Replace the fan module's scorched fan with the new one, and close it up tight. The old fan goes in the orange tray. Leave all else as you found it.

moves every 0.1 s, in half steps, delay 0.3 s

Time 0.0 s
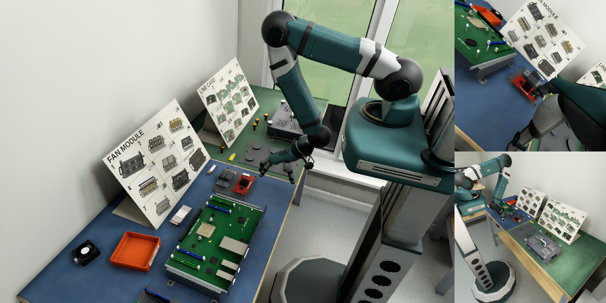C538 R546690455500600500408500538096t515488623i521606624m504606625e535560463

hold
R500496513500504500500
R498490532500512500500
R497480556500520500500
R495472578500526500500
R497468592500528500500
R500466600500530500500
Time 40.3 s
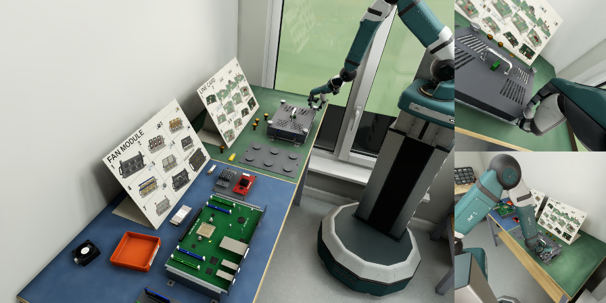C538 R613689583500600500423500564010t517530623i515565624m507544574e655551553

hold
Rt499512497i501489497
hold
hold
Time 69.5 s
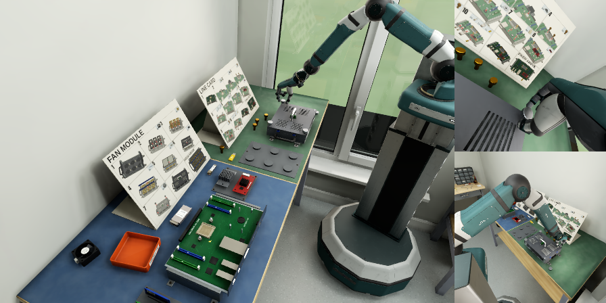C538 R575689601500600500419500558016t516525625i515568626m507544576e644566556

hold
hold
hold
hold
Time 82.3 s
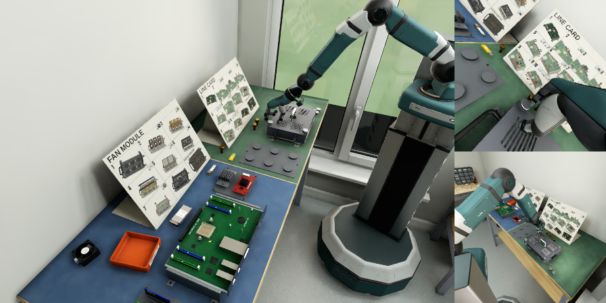C538 R555689551500600500404500527020t514525624i514575626m506544574e633565532

R466502492i502488499
R428502516498500499500i501491498
R451500523498504499500i499500500
R497498521500504500500i499504500
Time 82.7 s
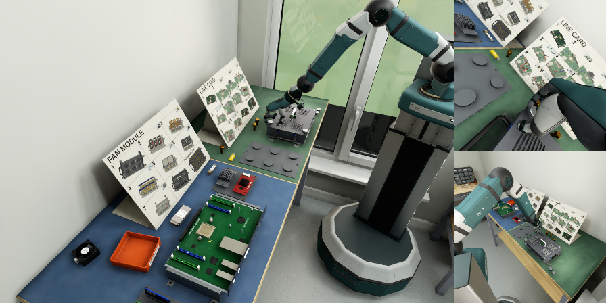C538 R552689545500600500403500523017t515524624i516568625m506543574e632566530

R515496523501504503500
R512500526501504503500
R498500532500504500500
R498500532500504500500t492507499
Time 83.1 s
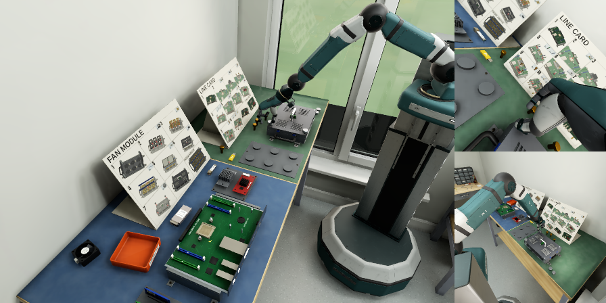C538 R547689550500600500403500526020t522521625i515569625m506544574e631569532

R532500511t492512498
R568498484t494514498
R548498474500498500500t499505499
R504498478500496500500t502499500
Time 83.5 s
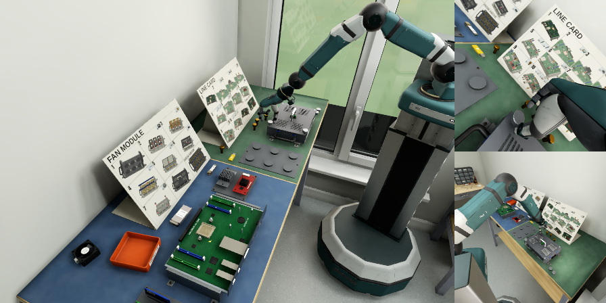C538 R550689555500600500404500529020t514521625i515570625m506544574e632568534

R485502475501494498500t503497501i501496500
R489502468501494498500i502495500
R502502463500494500500i502493500
R504502469i502491499
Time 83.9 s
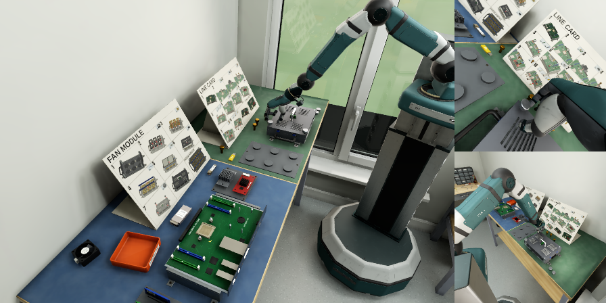C538 R555689551500600500404500527020t514525624i514575626m506544574e633564532

R466502492i501489499
R428500516i501492499
R451500523i499500500
R497500521500502500500i499503500
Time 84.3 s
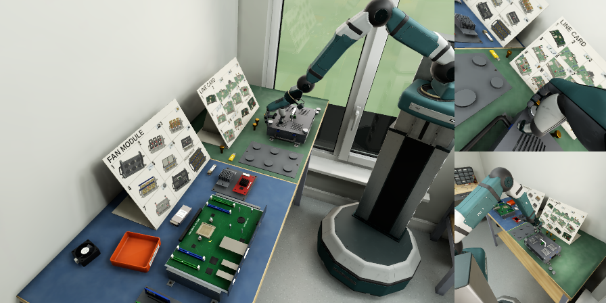C538 R552689545499600500403500524018t515523625i516569625m506543574e632566530

R515498523500504500500i499504500
R512500526500504500500t494502499
R499500533500504500500
R498498532502504501500t492506499
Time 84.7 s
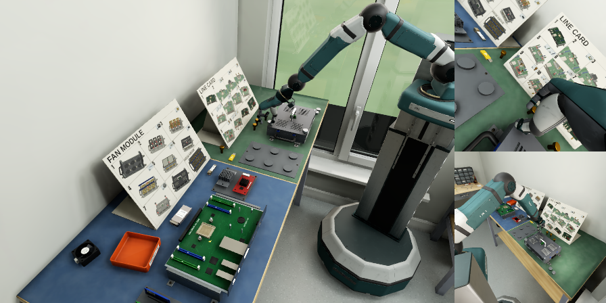C538 R547689550500600500403501526020t522521625i515569625m506544574e631569532

R532498511501502503500t492512498
R568500484t494513498
R549500473500498500500t498505499
R504498478500496500500t501499501
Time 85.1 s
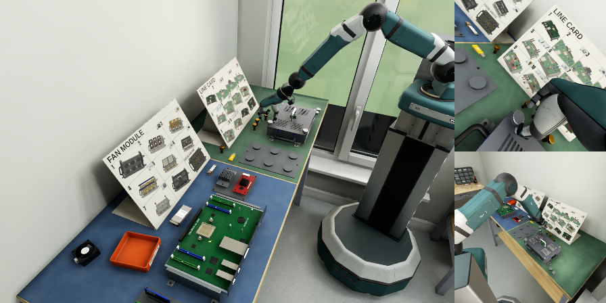C538 R550689555500600500404500529021t515521624i515570625m506544574e632567534

R485502477499496497500t503497501
R489502468499494497500i502494500
R502500463500494500500
R509500469500494500500i502490499
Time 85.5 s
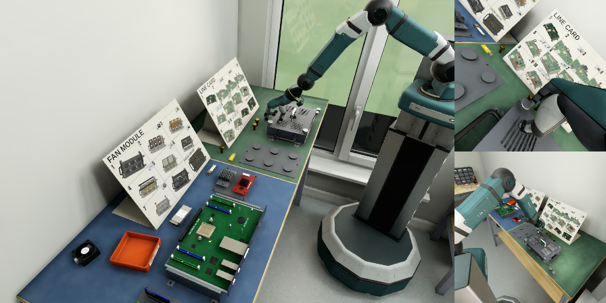C538 R555689551500600500404500527020t514524624i514575626m506544574e633565532

R491502500500500500500i502489498
R474500532500504500500i501490498
R476500531
R490500515500502500500i499498500
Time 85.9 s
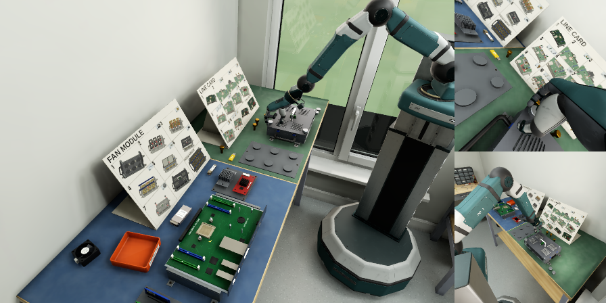C538 R554689546500600500403500525018t515523624i516568625m506544574e633565530

R501500503i499503501
Ri499505501
R504500502
R524500510500502500500
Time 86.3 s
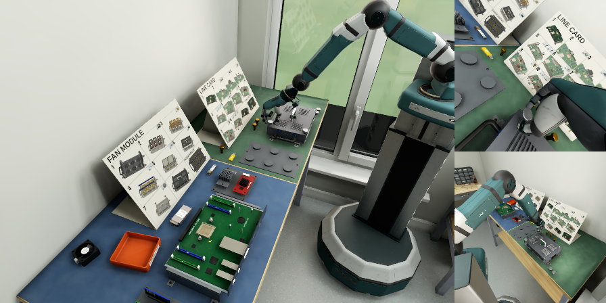C538 R551689550500600500403500526016t515523624i516566625m506544574e632567532

R542498514500504500500
R523498502
R499500488498498499500
R488502479501496498500i501493499
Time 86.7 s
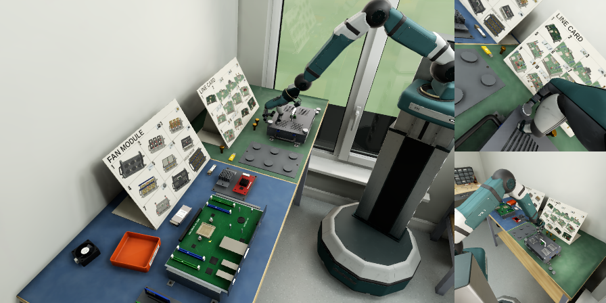C538 R556689552500600500404500528021t515523624i515575626m506544574e634564533

R493500472500494500500i501492499
R501500470i502490499
R501500471500496500500i502488499
R467502491i502487498
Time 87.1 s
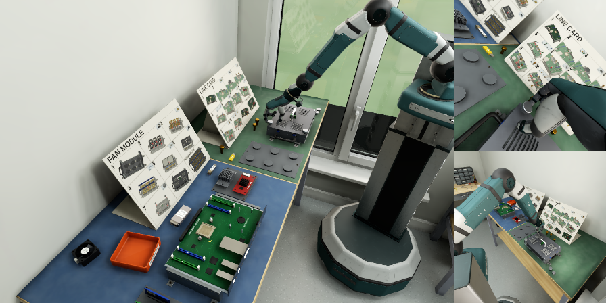C538 R554689549500600500403500526022t515523624i514577626m506544574e633565532

R435502511i501489498
R455500520i500499500
R495500520500502500500i499505501
R512498521500504500500t498504500
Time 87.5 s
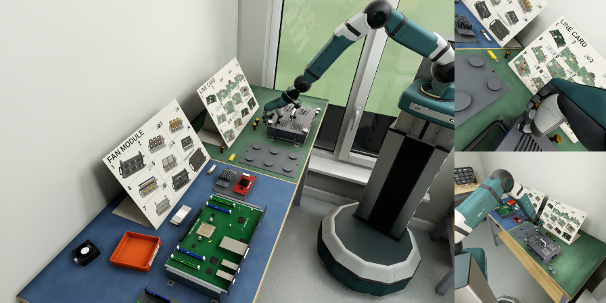C538 R548689547500600500403500524016t515523624i516565624m506543574e631568530

R508500524500504500500t494504499
R499500529500504500500
R499500529501504503500t492508499i500501500
R531498509501502503500t492512498
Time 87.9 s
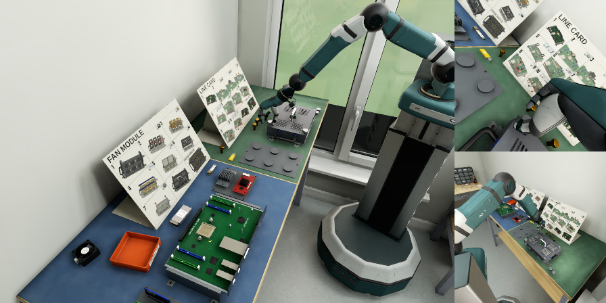C538 R548689551501600500404501527024t522518625i515569625m506544574e631569532

R563498484t495513498
R545498475500498500500t500504500
R506500478500496500500t502499501
R488502479t503497501
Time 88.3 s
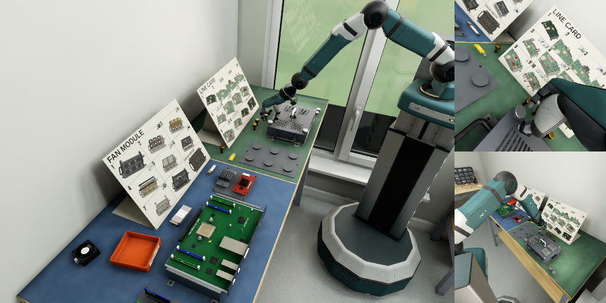C538 R555689553500600500404500529016t512526624i515570625m506544574e633565533

R490502471499494497500t502497500i502493499
R501500465501494498500t501498500i502492499
R503500470500494500500i502490499
R468502493i501489499
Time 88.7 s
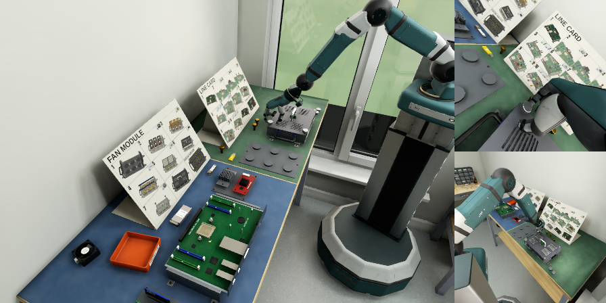C538 R554689549500600500404500526021t515524624i514576626m506544574e633565531

R433502514500500500500i500491499
R454500522500502500500i499500500
R495500520500504500500i499503500
R512498521499504502500i500504501
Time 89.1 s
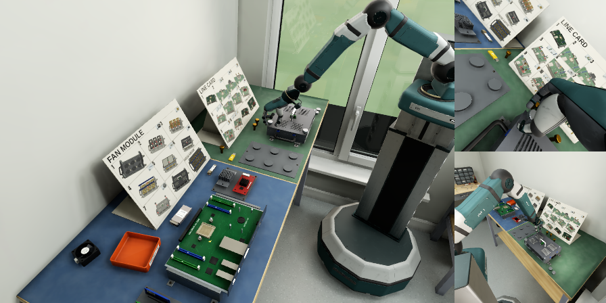C538 R548689547500600500403500524017t515523624i516566625m506543574e631568530

R510500525500504500500t494503500
R499500529500504500500i500502500
R499500529502504501500t492507499
R532500511t491512498
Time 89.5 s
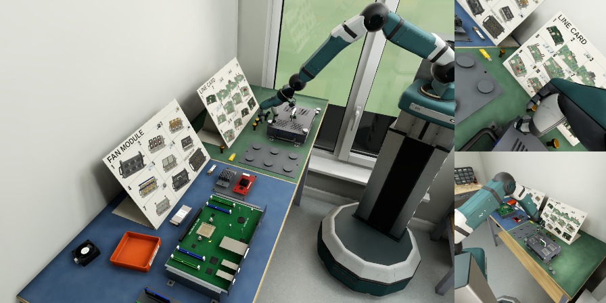C538 R548689551501600500404501527023t522518625i516569626m506544574e631569532

R562500486t494513498
R545498475500498500500t499504499
R507498477500496500500t503499500
R489502477i501495500
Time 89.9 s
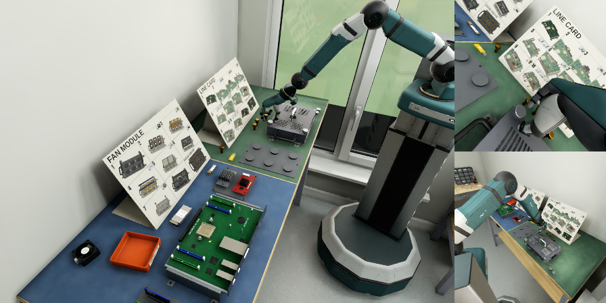C538 R555689553500600500404500529017t512525624i515570625m506544574e633565533

R490500471500494500500t503497501i502493500
R501500467t501498501i502492500
R506502474499496497500i502490499
R492502503499500497500i501488498
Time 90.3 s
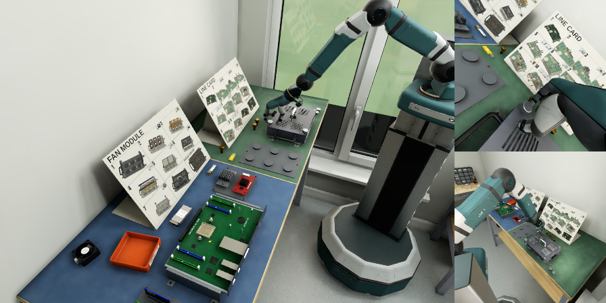C538 R554689549499600500403499526021t515524624i514577626m506544574e633564531

R475500528500504500500i501489498
R479500525
hold
R501500503i499503501
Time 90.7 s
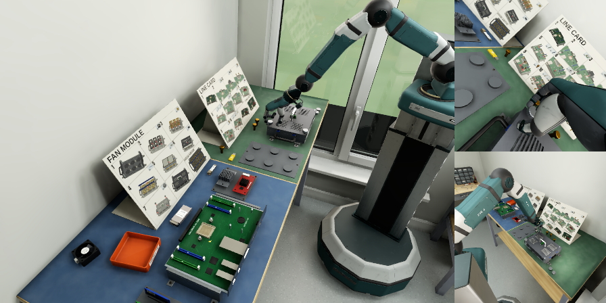C538 R552689548500600500403500526018t515523625i516567625m506544574e632566531

Rt500506500i499503501
hold
Rt500507499i499501500
Rt500506500
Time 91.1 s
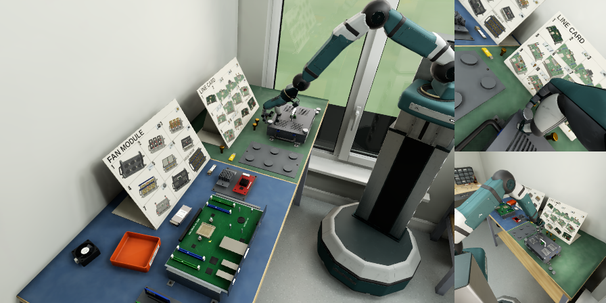C538 R551689550500600500404500526017t515524625i516567625m506544574e632567532

Rt500504499i500497499
Rt500507498i501493498m500500498
Rt501511497i502490498m500500497
Rm500500497
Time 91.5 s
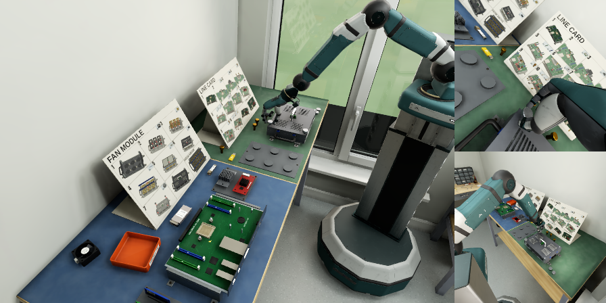C538 R552689550500600500404500526012t515529625i515567625m506544574e632567532

Rm500500497
Ri500493498m500500497
Rm500500497
Rm500500497
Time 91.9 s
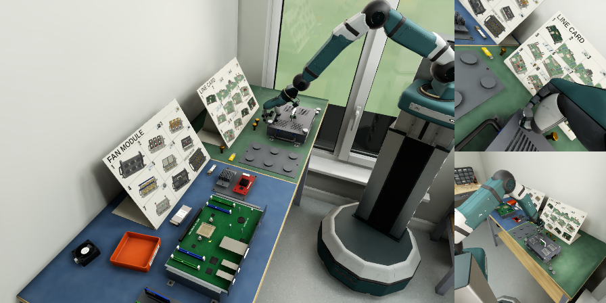C538 R551689550500600500404500526010t516529625i516564625m506544571e632567532

Rt501511497m500500497
Rt501510497i502490497m500500501
Rt500500499i500500499m500500503
Rt500495500i500505500m500500505
hold
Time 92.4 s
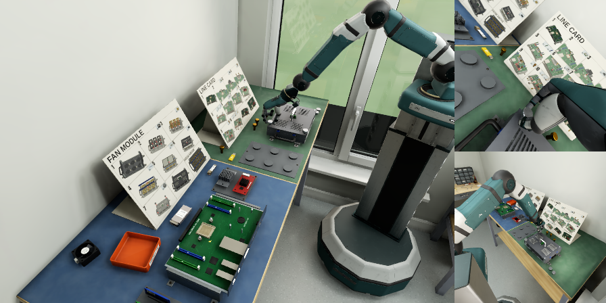C538 R551689550500600500404500526010t515529625i516564625m507544567e632567532

Rt501497500i499503500m500500503
Ri499501500
Rt502500500m500501502
Rt501503500i500497500
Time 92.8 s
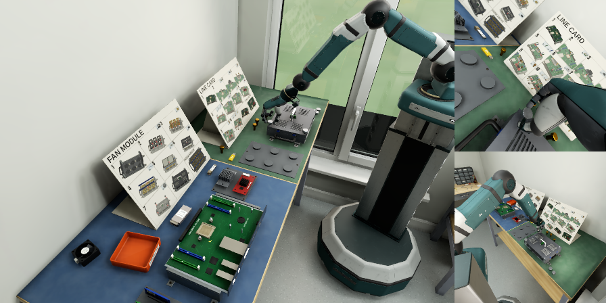C538 R551689550500600500404500526016t516524624i515568624m507543572e632567532

Rt501509499i501492499m500501502
Rt500514498i502486498
Rt497514497i502486497
hold
Rt496512497i502488496m500500501
Rt496513497i503488496
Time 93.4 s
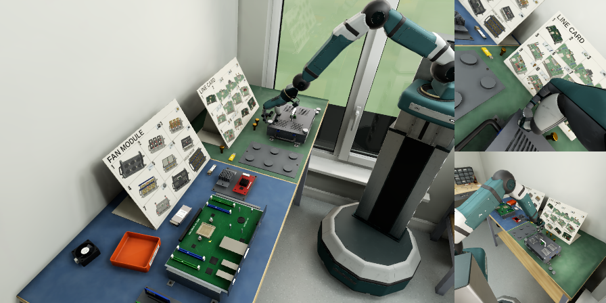C538 R551689550500600500404500526010t517529624i515564625m507545574e632567532

Rt496514497i505488496
Rt495515497i505487496
Rt496516497i504487496
Rt498517497i503486496
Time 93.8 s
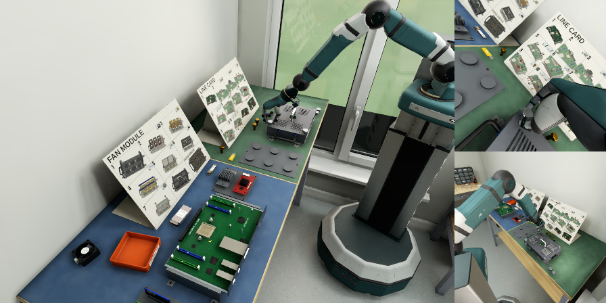C538 R551689550500600500404500526009t514529625i517563625m507545575e632567532

Rt500517498
Rt495504500i504498501
Rt495502500i504501501
Rt494499499i504503500
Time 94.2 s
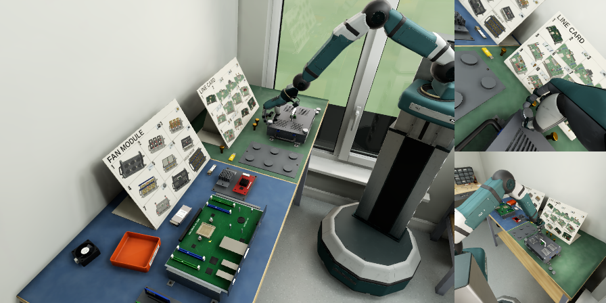C538 R552689550500600500404500526005t506532625i526559624m507545575e632566532

Rt498498499i502504499
Rt505494500i496507500
Rt512492500i489508500
Rt516493500i485506500
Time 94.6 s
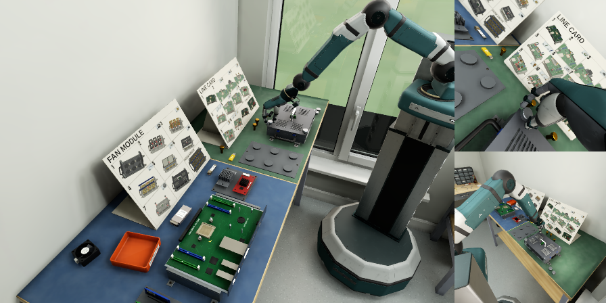C538 R551689550500600500404500526004t499533625i531560625m507545575e632567532

Rt513498500i489502500
Rt507505499i495495499
Rt502512498i499488498
Rt500515497i501486497
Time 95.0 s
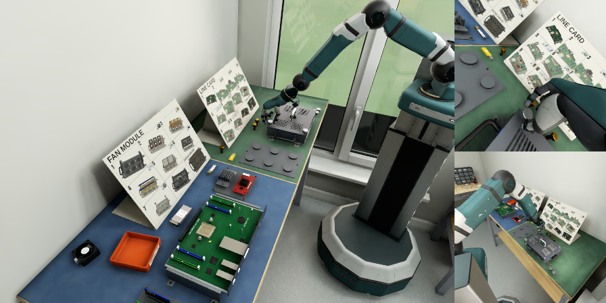C538 R551689550500600500404500526016t513526625i518568625m507545575e632567532

Rt498512497i502488497
Rt497512497
Rt496513497i503488497
Rt496514497i504488497
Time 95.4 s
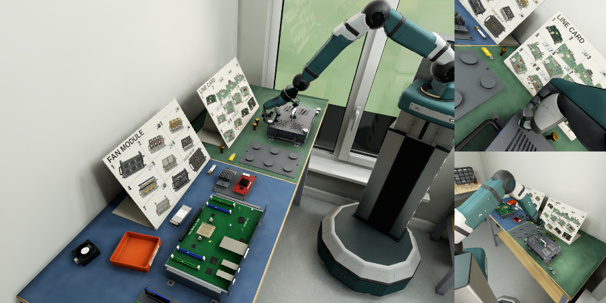C538 R551689550500600500404500526010t516529625i515563625m507545575e632567532

Rt496515497i505487496
Rt496516497i504487496
Rt497517497i503486496
Rt499517497
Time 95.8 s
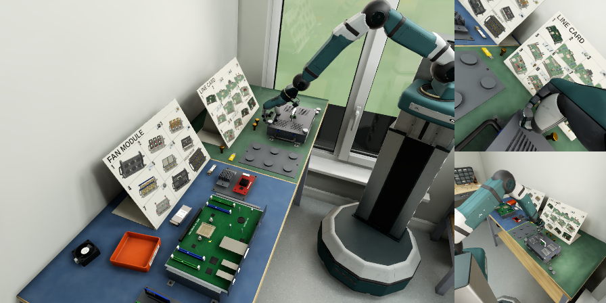C538 R551689550500600500404500526009t512529625i519563625m507545575e632566532

Ri500487496
Rt496503499i504500500
Rt494500499i505503500
Rt495499500i504504500
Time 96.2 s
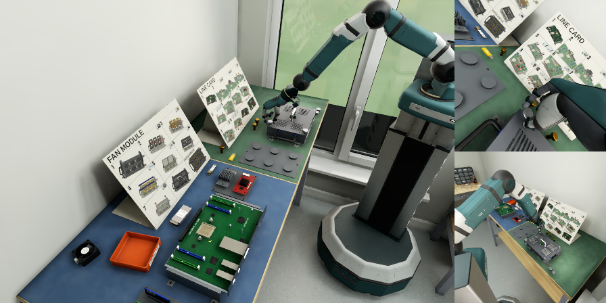C538 R552689550500600500404500526004t504533625i526558625m507545575e632566532

Rt501496500i499506500
Rt509493500i491508500
Rt516492500i486507500
Rt515494500i487505500
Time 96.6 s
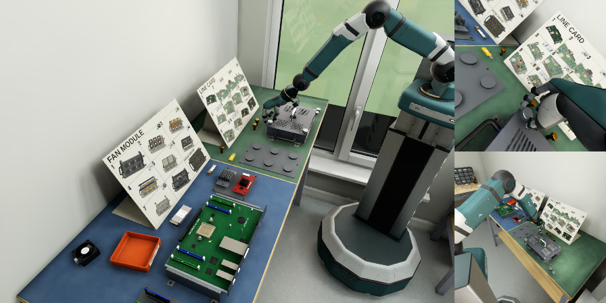C538 R551689550500600500404500526005t498532625i531561624m507545575e632567532

Rt510501499i493498500
Rt504509498i498491499
Rt501515497i501485497
Rt498513497i502487497
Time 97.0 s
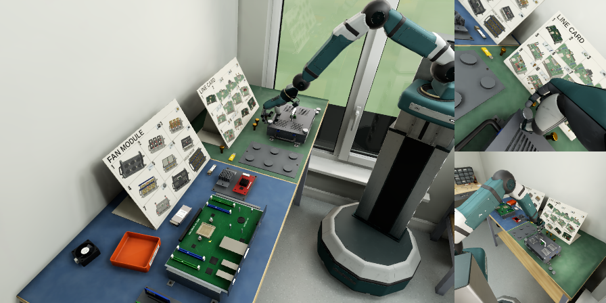C538 R551689550500600500404500526016t515525625i517568625m507545575e632567532

Rt497512498
Rt497512497
Rt496513497i503488496
Rt496514497i504487496
